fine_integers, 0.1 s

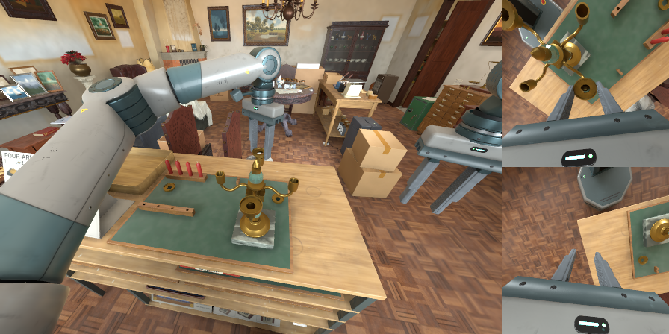R 417 -377 1148, 0 0 -100, 49 87 0, 46. L 635 -10 1138, -2 0 -100, 70 72 -2, 54. Base. Camera 143 2 1444, 80 3 -60, 4 -100 0
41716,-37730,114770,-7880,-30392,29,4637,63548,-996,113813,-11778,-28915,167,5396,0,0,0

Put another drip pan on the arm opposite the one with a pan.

41685,-37799,114758,-7883,-30396,27,4637,63479,-1039,113621,-11743,-28829,211,4803,-2,15,0
